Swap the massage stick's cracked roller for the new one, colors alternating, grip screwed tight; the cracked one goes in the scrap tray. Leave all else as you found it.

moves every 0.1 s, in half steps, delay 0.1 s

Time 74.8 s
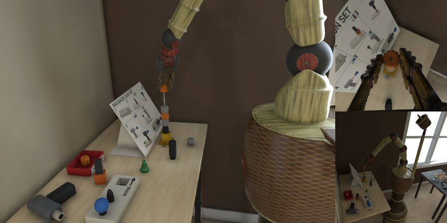C521 R496578541485583554596498529038e564441469

R499562498
R501556498
R503540497
R503526497
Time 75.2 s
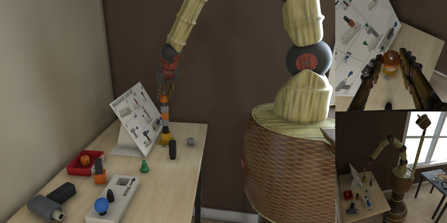C521 R495591541485583554596498529038e559448472

R503516497500500500524
R503508497
hold
hold
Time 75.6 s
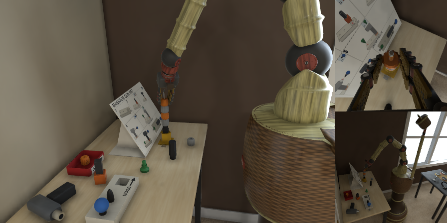C521 R496594541485583554596498529041e557450473

hold
hold
hold
hold
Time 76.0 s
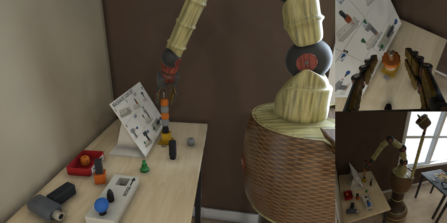C521 R496594541485583554596498529062e557450473

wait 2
R509492473e497494488
R518488445e505484472
R531490421e512482460
R545502413501502502504
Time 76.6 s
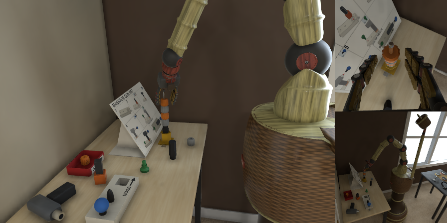C521 R498593533485583554596498529062e560446467

R562528438501506502500
R576554467498508501500
R581572486498508501500
R579574495498508501500
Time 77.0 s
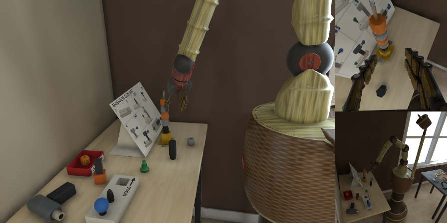C521 R510599522486583555597499526062e563448464

R576578496498508501500
R567580496499506502500
R548578502501504502500
R529572507
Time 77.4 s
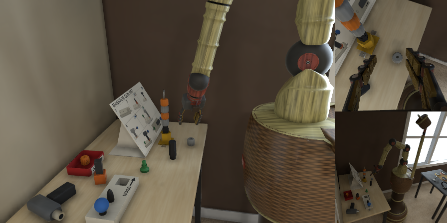C521 R526617521489583554598500520066e564460467

R512558507500502500500
R503538505
R501516504
hold
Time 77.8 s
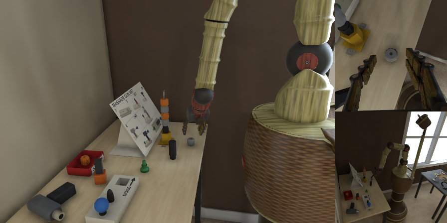C521 R529630523490583554598500519066e561472471

hold
R501496498
R500502500
R498522509
